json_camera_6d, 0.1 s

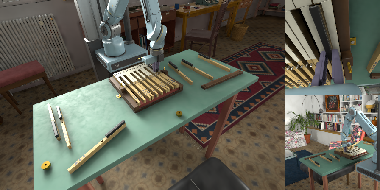R 80 -148 826, 7 77 63, 85 -38 37, 10. Base. Camera 479, -8 -77 -63
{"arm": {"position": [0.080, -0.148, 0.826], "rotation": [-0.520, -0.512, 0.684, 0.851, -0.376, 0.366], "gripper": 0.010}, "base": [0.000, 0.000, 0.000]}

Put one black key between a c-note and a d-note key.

{"arm": {"position": [0.080, -0.146, 0.827], "rotation": [-0.519, -0.511, 0.686, 0.852, -0.376, 0.365], "gripper": 0.000}, "base": [0.000, 0.000, 0.000]}
